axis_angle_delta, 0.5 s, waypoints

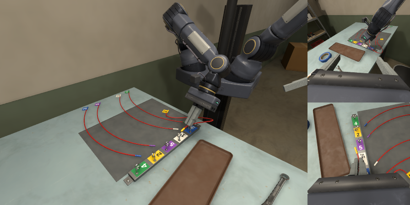R 576 127 85, 56 -13 -82, -22 -98 0, 3. L 439 388 238, 55 -72 -43, -84 -48 -25, 110. Camera 1008 333 447, -65 -57 -51, -65 76 -2

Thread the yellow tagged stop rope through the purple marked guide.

right position: 1.3 -3.9 9.4; rotation: -0.13 -0.02 0.99 18.7; gripper: 0.0
left position: 0.0 0.0 0.0; rotation: 0.79 -0.57 0.23 0.1
